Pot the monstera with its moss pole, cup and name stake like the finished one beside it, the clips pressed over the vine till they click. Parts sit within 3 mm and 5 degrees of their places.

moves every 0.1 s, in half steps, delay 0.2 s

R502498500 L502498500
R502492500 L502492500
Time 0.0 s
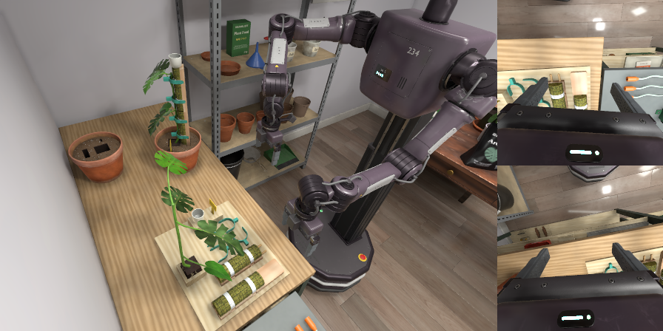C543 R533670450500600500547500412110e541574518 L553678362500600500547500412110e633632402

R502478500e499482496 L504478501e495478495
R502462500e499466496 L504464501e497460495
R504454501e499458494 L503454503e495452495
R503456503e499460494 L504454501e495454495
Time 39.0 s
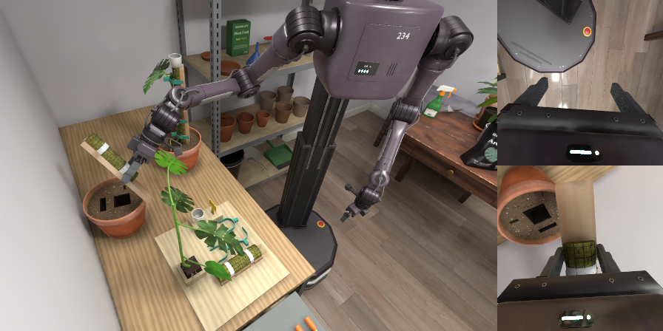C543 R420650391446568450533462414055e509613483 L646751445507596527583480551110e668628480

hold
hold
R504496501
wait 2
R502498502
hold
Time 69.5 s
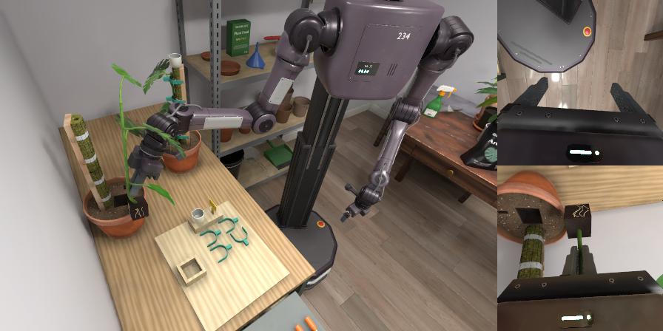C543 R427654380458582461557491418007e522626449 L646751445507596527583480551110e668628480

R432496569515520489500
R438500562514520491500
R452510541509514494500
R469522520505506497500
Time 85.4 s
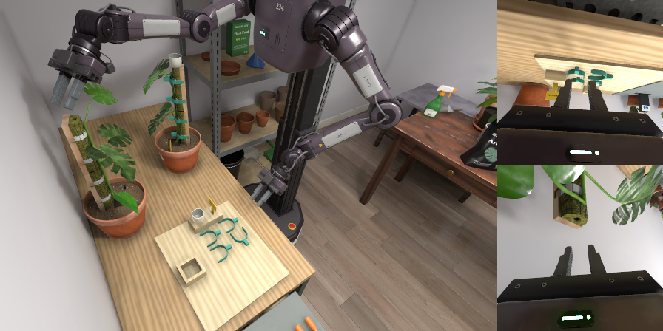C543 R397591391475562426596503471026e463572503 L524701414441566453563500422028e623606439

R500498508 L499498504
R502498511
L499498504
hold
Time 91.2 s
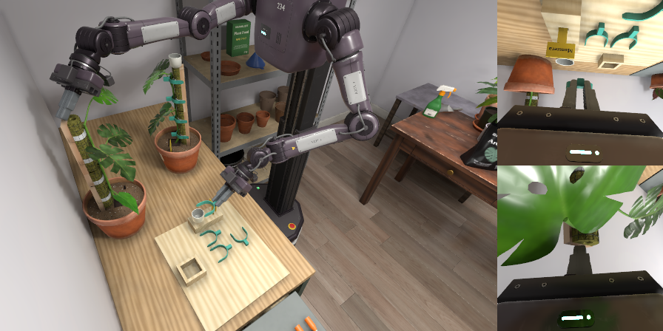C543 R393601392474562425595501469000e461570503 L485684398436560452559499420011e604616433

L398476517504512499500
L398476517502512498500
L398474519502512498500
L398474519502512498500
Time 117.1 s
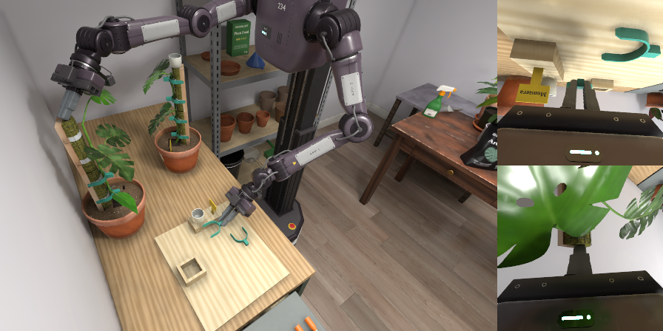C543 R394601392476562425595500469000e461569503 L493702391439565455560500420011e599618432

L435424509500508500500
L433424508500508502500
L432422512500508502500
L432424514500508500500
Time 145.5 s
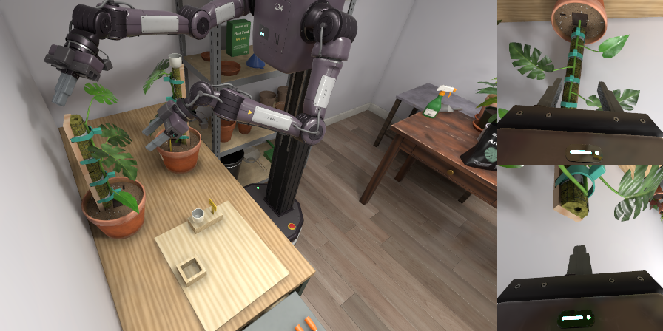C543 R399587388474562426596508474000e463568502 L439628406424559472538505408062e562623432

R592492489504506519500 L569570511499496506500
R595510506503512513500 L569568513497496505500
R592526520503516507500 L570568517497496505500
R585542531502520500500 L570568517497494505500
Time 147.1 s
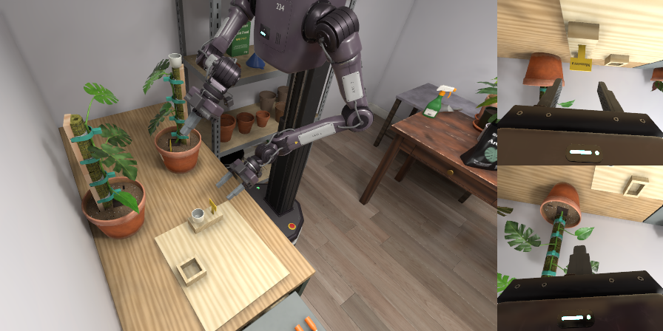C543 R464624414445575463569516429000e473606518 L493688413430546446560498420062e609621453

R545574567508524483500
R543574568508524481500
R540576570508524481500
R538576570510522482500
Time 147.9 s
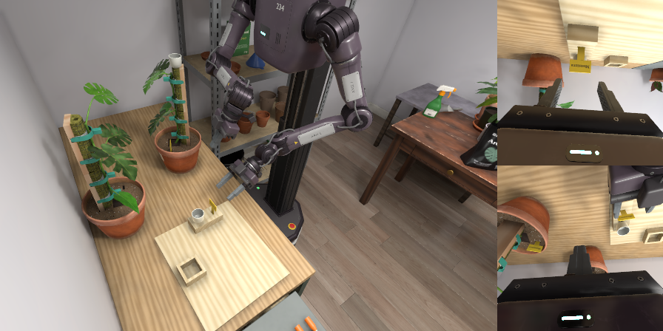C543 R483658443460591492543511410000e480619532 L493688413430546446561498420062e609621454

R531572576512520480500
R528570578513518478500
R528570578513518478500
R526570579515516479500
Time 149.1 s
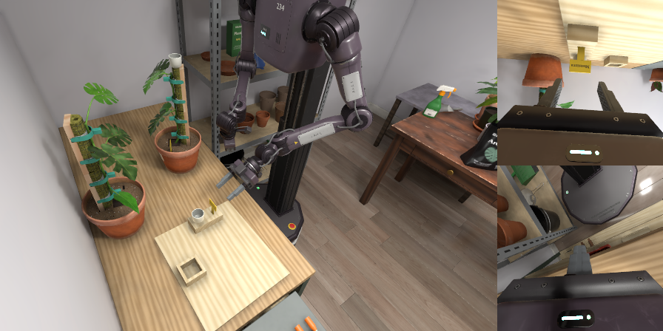C543 R498705496512594533515531406000e511630561 L493688413430546446561498420062e608621454

R504528548513504488500
R501514525
R500504508500500498500
hold
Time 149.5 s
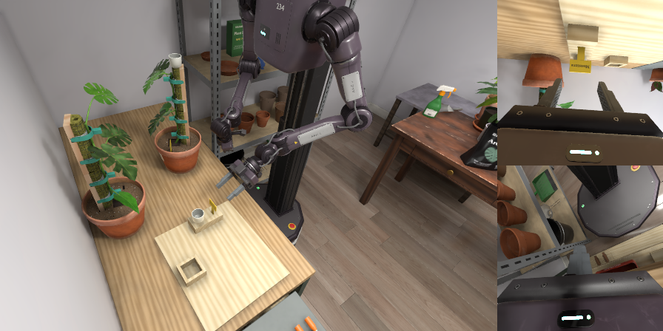C543 R499714509524587543516540410000e515630561 L493688413430546446561498420062e608621454

hold
R500498502
hold
L502498502
L505496503
hold
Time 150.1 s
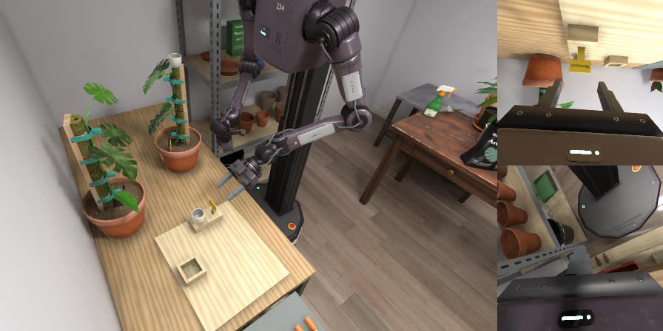C543 R499714509524587543516540410000e515630561 L493688413430546446561498420062e608621454

hold
hold
L489512496
L476526487500498502500
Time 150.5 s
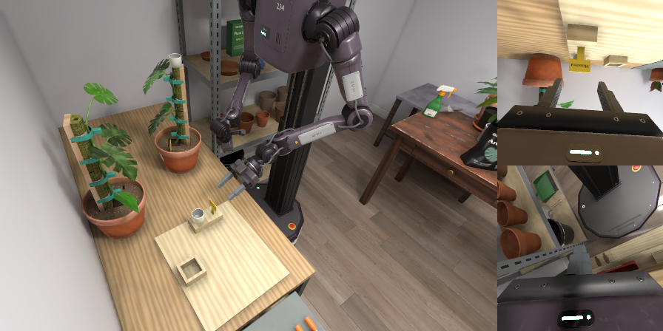C543 R499714509524587543516540410000e515630561 L494688413430546446561498420062e609621454

L473528484
L475524484
L476520487
L479516485
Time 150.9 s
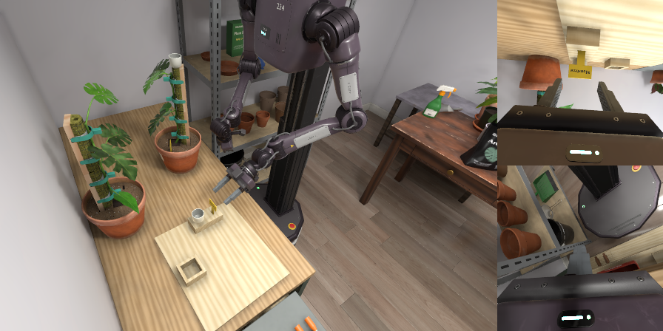C543 R498714509524587543516540410000e515630561 L489693410430545445561499421062e602624454

L481512486
L482510488
L489506494
hold
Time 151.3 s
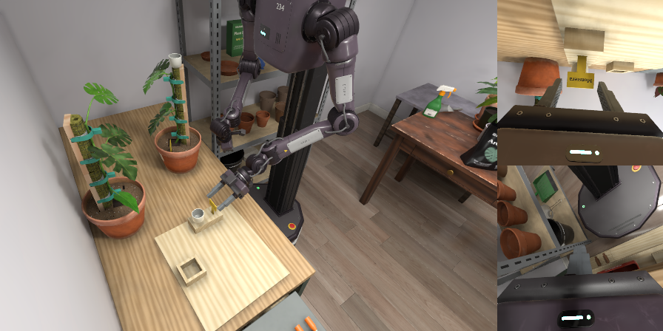C543 R499714509524587543516540410000e515630561 L484697407430545445561499421062e597626453

hold
hold
hold
L502498502500500500497
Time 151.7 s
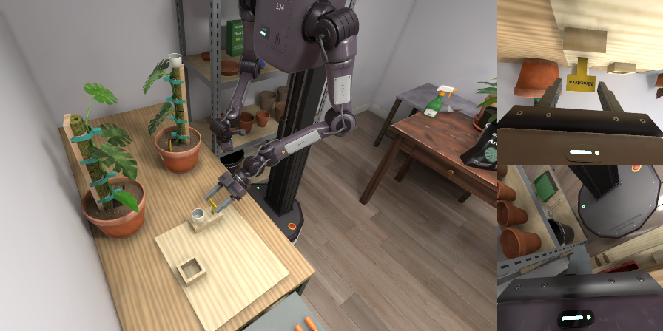C543 R499714509524587543516540410000e515630561 L483698406430545445561499421062e595626453

hold
hold
hold
L502498500500500500497
hold
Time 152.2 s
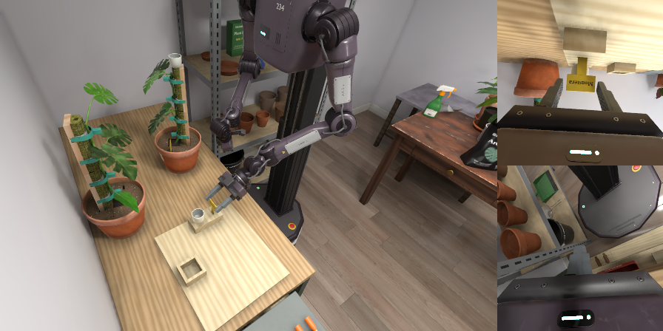C543 R498714509524587543516540410000e515630561 L483698406430545445561499421059e595626453

L500500502500500500497
hold
L500498502500500500497
hold
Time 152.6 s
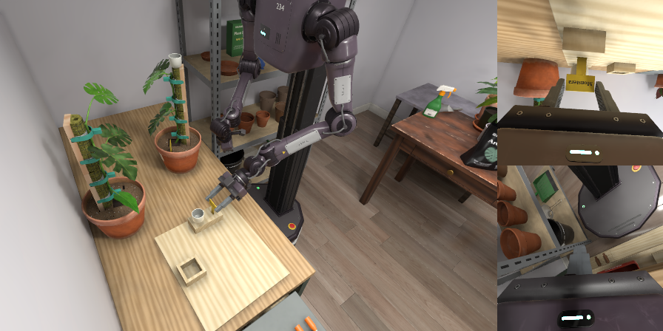C543 R499714509524587543516540410000e515630561 L483698406430545445561499421053e595626453

L502498502500500500497
hold
L502498502500500500497
hold
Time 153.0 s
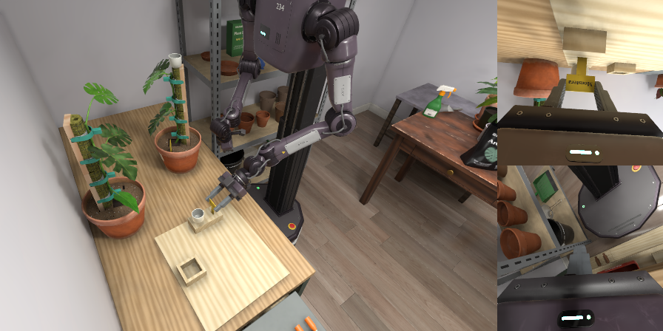C543 R498714509524587543516540410000e515630561 L483698406430545445561499421048e595626453

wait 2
L502480502
L502460502
L502452502e519490486
L499454504
L486454507500502500500
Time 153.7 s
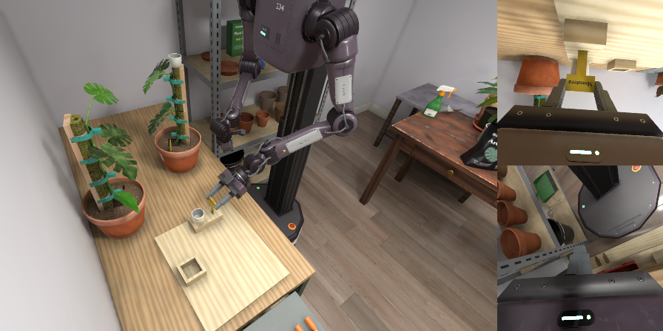C543 R498714509524587543516540410000e515630561 L483692406430546445561499421047e599625451

L468452514500502498500
L443448518501502494500
L422448520501502494500
L408452517501502494500
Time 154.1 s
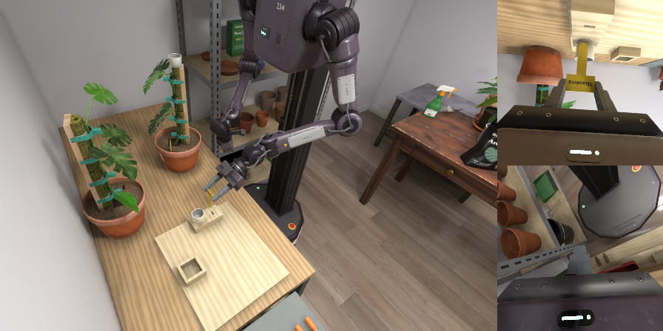C543 R499714509524587543516540410000e515630561 L478682408430547446560499420047e597625450

L403458514504502493500
L402460508506504493500
L403460506506506493500
L405460506506508491500
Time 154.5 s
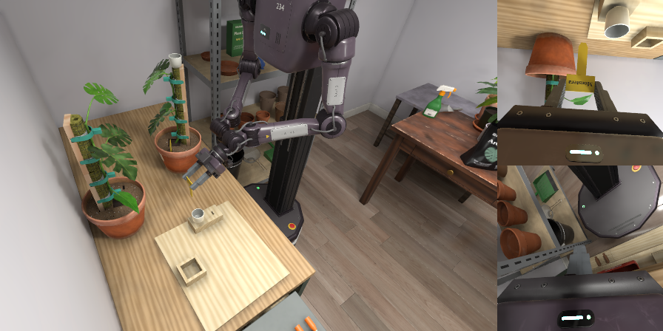C543 R498714509524587543516540410000e515630561 L460673410432551448559497420047e584629451

L405460506508512490500
L407460507509516488500
L412460508511518488500
L430468510510516492500
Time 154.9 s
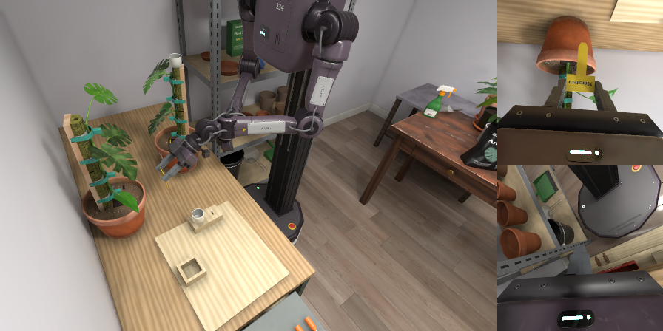C543 R498714509524587543516540410000e515630561 L438665411432558455554498416047e564628449

L451478508508512493500
L476488505
hold
hold
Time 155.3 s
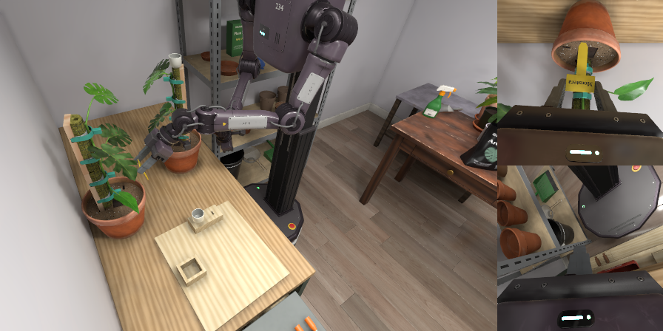C543 R498714509524587543516540410000e515630562 L421658412432566467544500410047e548624448

hold
L502498500
hold
L493500505497502503500
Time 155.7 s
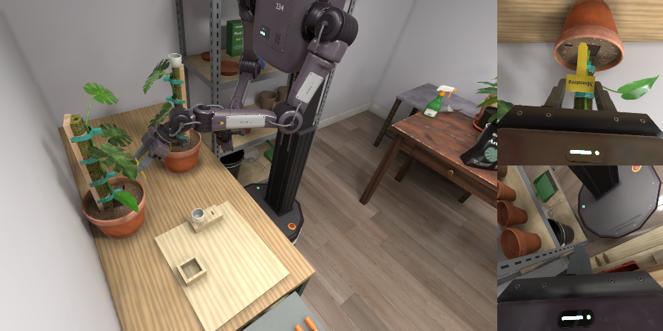C543 R499714509524587543516540410000e515630562 L421658412432566468543500410047e547624448

L481506510494502511500
L470512516491504521500
L463516519490504527500
L461518518489504524500
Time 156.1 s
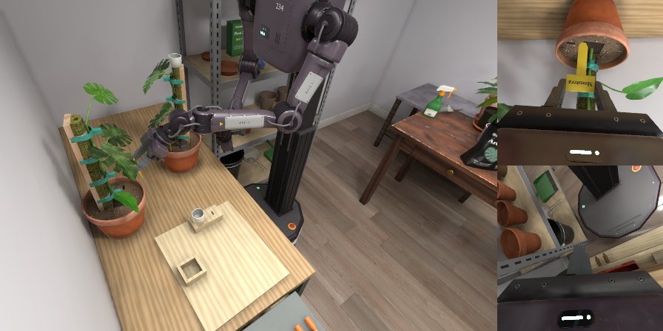C543 R498714509524587543516540410000e515630562 L417659413428561467542500409047e546624448

L463518510492504517500
L465520501496502509500
L467522491
L472524488500500502500
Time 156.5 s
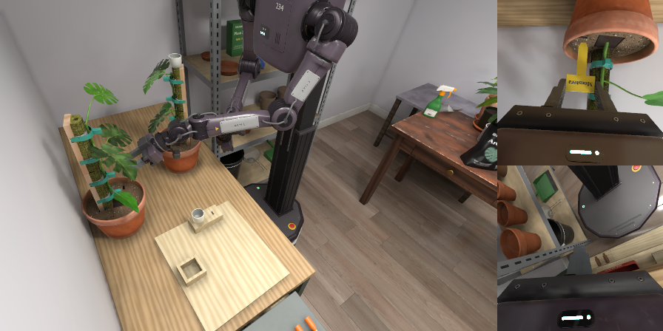C543 R498714509524587543516540410000e515630562 L408664416419547465539500408047e542622450

L475518491
L485510495
L494502499
hold
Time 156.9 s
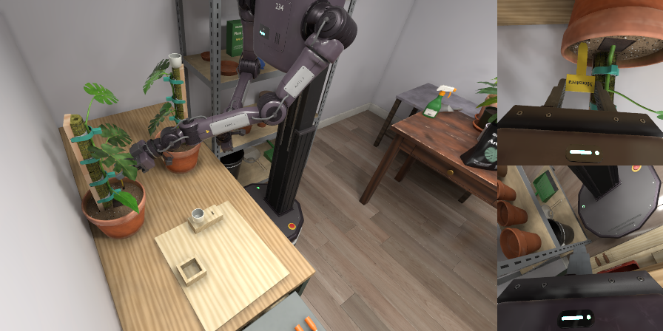C543 R498714509524587543516540410000e515630562 L402669413418546465539500408047e533617449

hold
hold
hold
hold
L504498499
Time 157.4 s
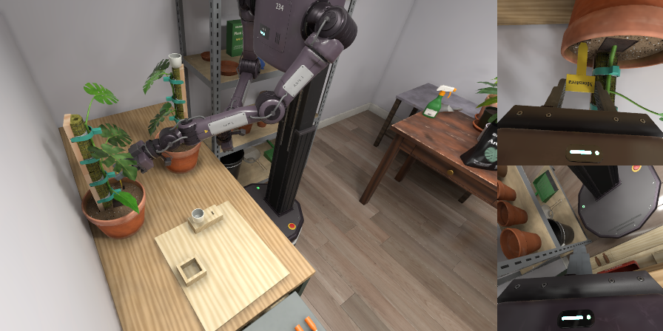C543 R498714509524587543516540410000e515630562 L401669413418546465539500408047e531616449

hold
hold
L502496500
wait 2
L505502503498500502500
L507506504
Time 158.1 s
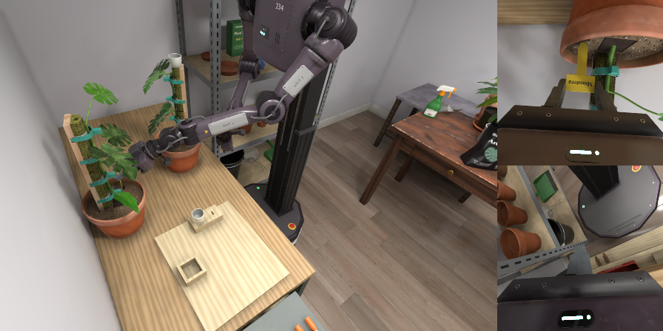C543 R498714509524587543516540410000e515630562 L401669413418546465539500408047e531616449

L507510504500500502500
L504510501
L504512501
hold
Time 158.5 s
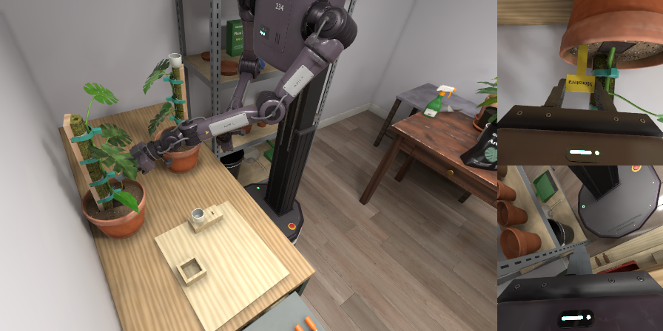C543 R498714509524587543516540410000e515630562 L402670413418545465539500408047e531616450

L502498502
hold
hold
hold
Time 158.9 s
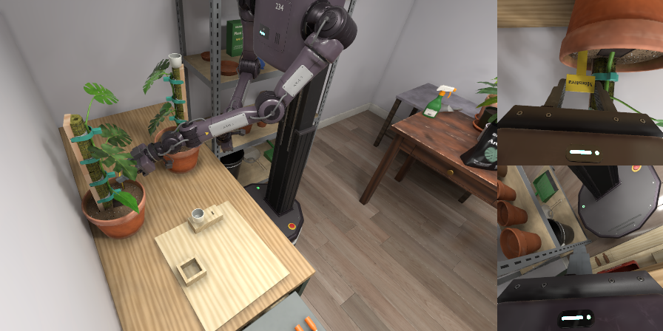C543 R498714509524587543516540410000e515630562 L402672413418545465539500408047e531616450

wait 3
L503508503
L503518503
L502520500
L502522500
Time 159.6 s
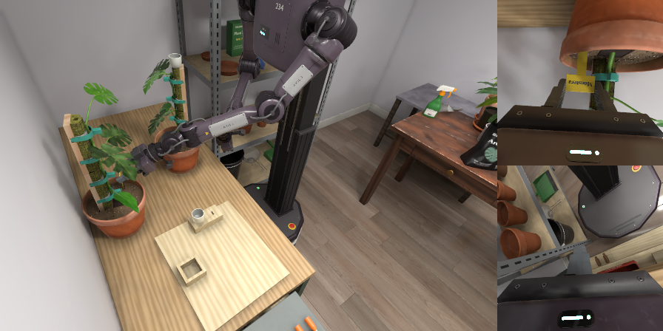C543 R498714509524587543516540410000e515630562 L402673414418545465539500408047e529615450

L502522500
L504520501
hold
hold
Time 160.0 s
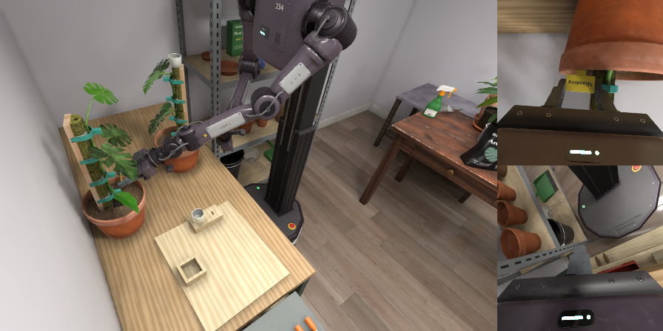C543 R498714509524587543516540410000e515630562 L402678413418545465539500408047e526612450

L506498501
hold
L504498501500500500514
hold
hold
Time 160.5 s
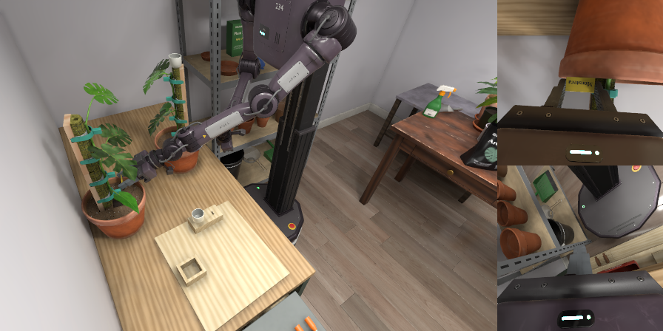C543 R498714509524587543516540410000e515630562 L402680413418545465539500408047e524611451

hold
hold
hold
hold
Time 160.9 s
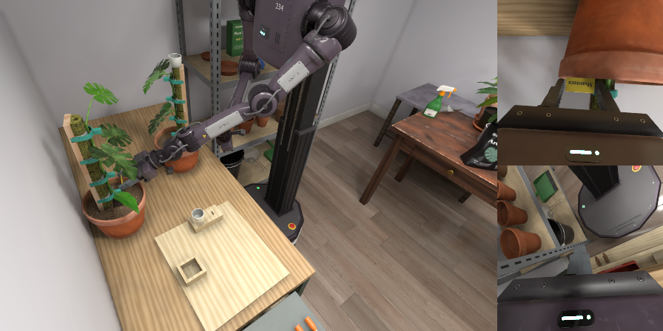C543 R498714509524587543516540410000e515630562 L402680413418545465539500408061e524611451

hold
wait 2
L506496501
hold
hold
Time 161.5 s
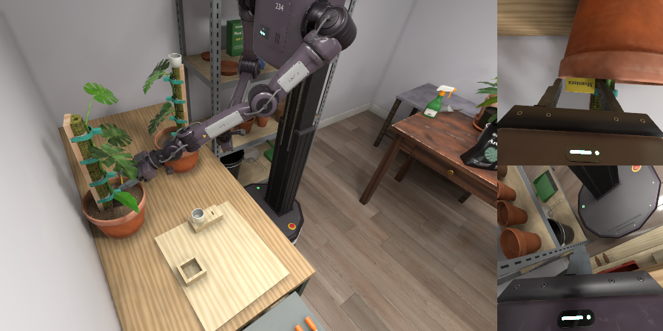C543 R498714509524587543516540410000e515630562 L402680413418545465539500408061e524611451

hold
L521486509
L539476517
L555472520498502500500
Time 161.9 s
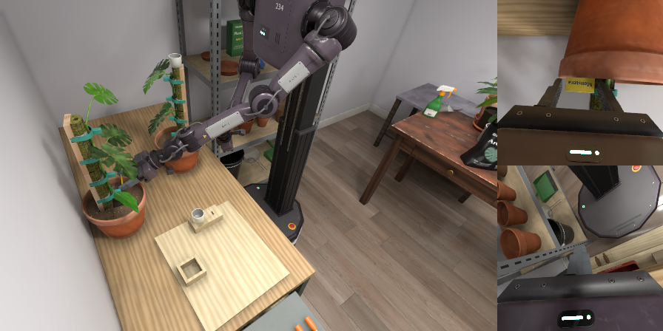C543 R498714509524587543516540410000e515630562 L402680413418545465539500408061e525611451

L560466523
L568476519e580534497
L573488512500498502500e579528496
L584504500500494502500e580522499
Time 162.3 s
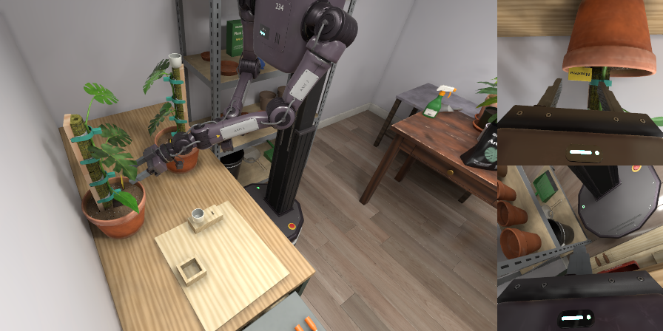C543 R499714509524587543516540410000e515630562 L413674418418545465538499408061e543623451

L592516489498492500500e582518501
L596524484498492500500
L596528480500492500500
L595530477500490500500
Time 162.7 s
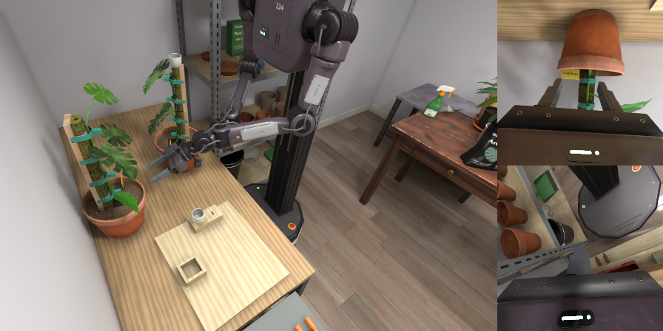C543 R498714509524587543516540410000e515630562 L434675418419545461543498409061e567629452

L593530475500490500500
L593532477500490500500
L591534475500488500500
L590536472502488498500
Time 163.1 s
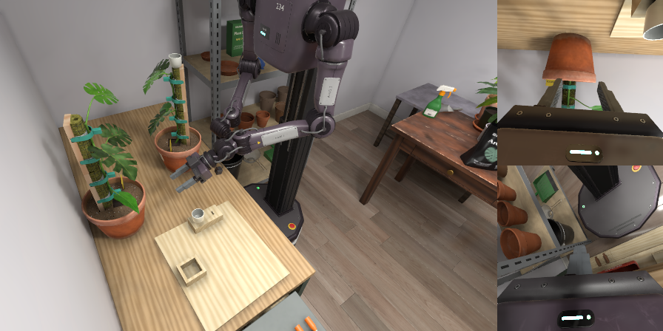C543 R499714509524587543516540410000e515630562 L455682412422545456549499413061e583629453

L590536472502488498500
L577534474502488498500
L560532476503490497500
L534520485501494496500
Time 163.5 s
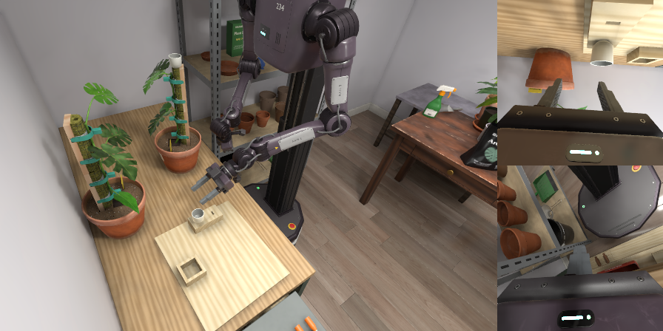C543 R499714509524587543516540410000e515630561 L473689407426546451556499417061e593627454

L513508497
hold
hold
L500498502
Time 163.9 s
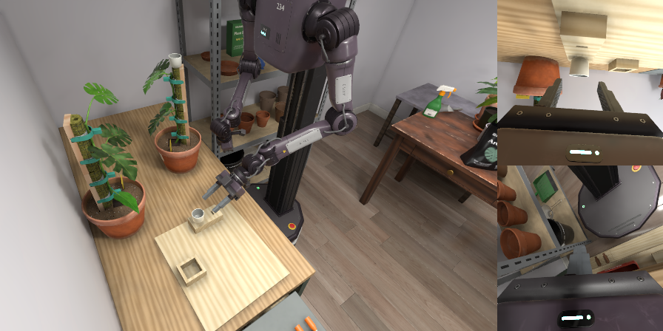C543 R499714509524587543516540410000e515630561 L481694403430548448560499420061e596626454

hold
hold
L498500502
hold
hold
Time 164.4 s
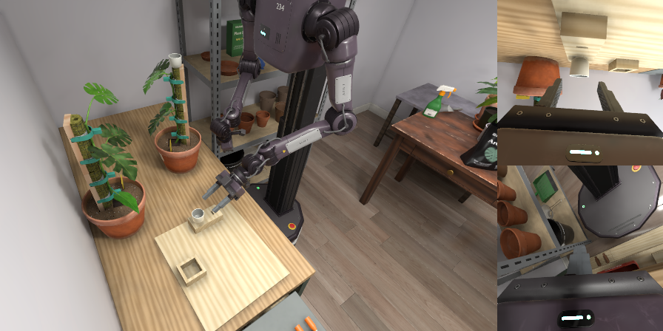C543 R499714509524587543516540410000e515630561 L481694404430548448560499420061e596626454

hold
L489514496500500500496
L478528487502498500500
L475528484
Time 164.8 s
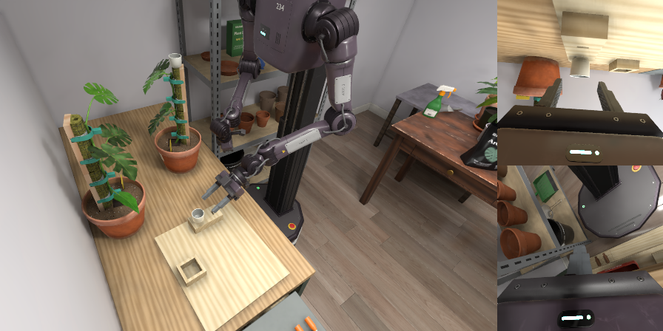C543 R499714509524587543516540410000e515630561 L480695403430548448560499420061e594627454

L476522487
L480518488
L480516488
L481514486
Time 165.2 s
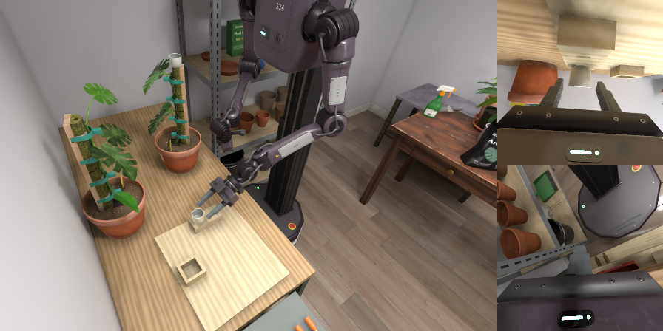C543 R498714509524587543516540410000e515630561 L475701400430549447560500420057e585629453

L482512488
L491506494
L498500500
hold
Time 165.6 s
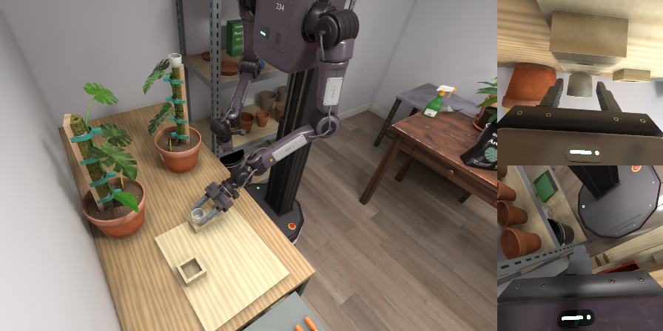C543 R499714509524587543516540410000e515630561 L471704397430549447560500420057e580629452

L502498502
L502498502500500500497
hold
hold
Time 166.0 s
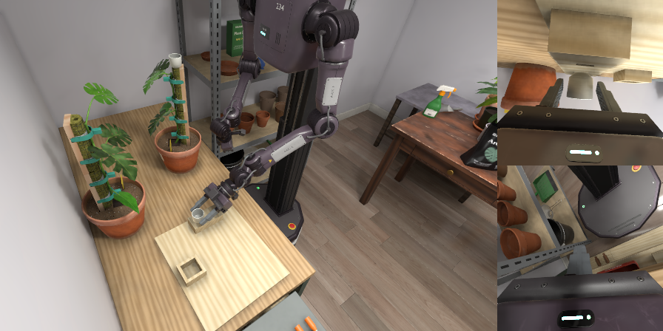C543 R499714509524587543516540410000e515630562 L471705396430549447560500420057e580629452

hold
hold
L502498502500500500497
hold
L502498502500500500497
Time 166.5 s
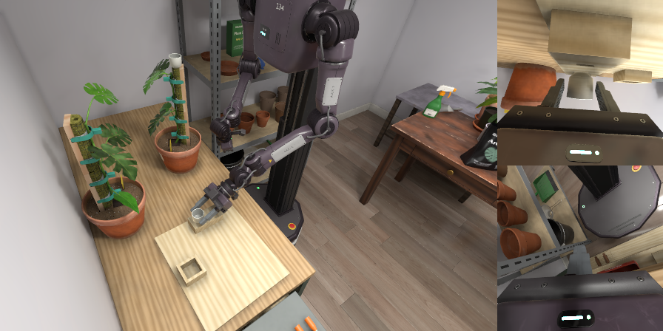C543 R498714509524587543516540410000e515630561 L470705396430549447560500420054e580629452

hold
L500498500500500500497
hold
L502498502498500500497
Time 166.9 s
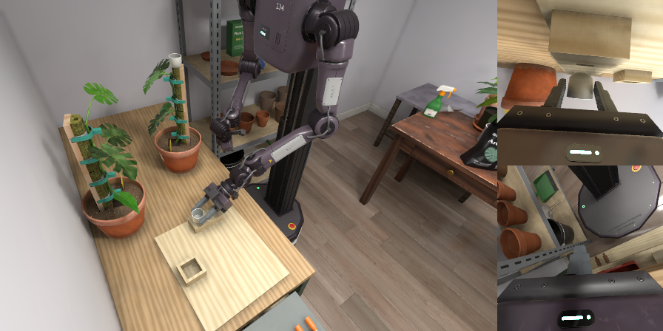C543 R498714509524587543516540410000e515630561 L471705396430549448560500420045e580629452

hold
L502498502500500500497
L500498502
hold
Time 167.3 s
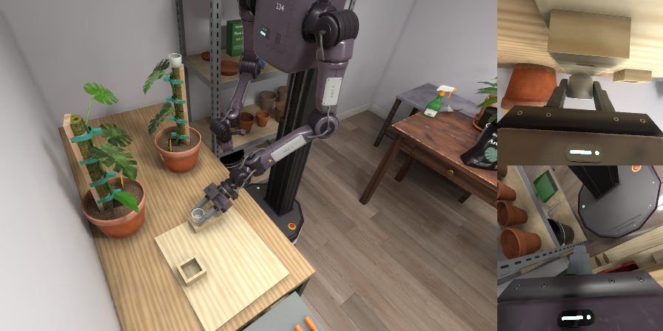C543 R498714509524587543516540410000e515630561 L471705396431549447560500420043e580629452

hold
hold
L502480502
L502462502
L502454500
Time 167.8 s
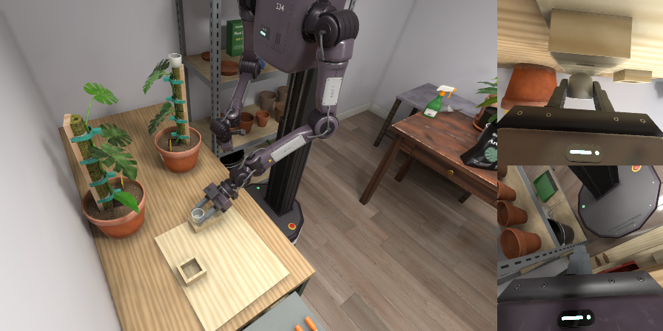C543 R498714509524587543516540410000e515630561 L470704396431549447560500420042e580629452

L500452502e521494488
L495450503502504498500
L487444503505510497500
L477428501507514495500
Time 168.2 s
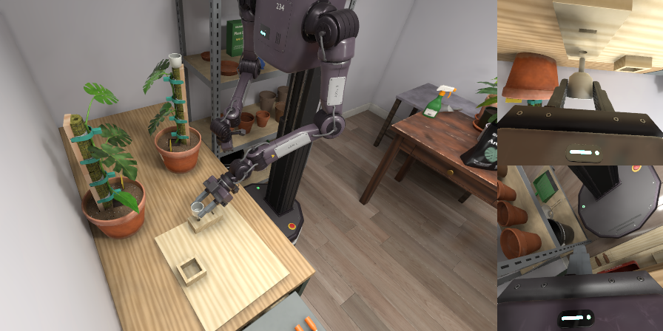C543 R499714509524587543516540410000e515630561 L470693397430550449559500419042e586628449

L469414503509516494500
L463404502509514496500
L460404504507512495500
L458404503507510497500
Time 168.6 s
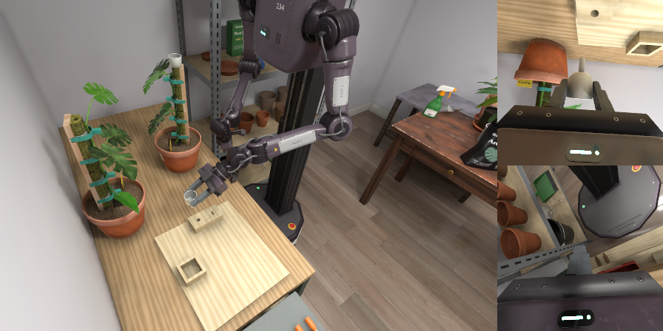C543 R499714509524587543516540410000e515630561 L463675397427556460550504414042e589626443

L459404501505508497500
L457404501503506497500
L455404501503504497500
L455406501
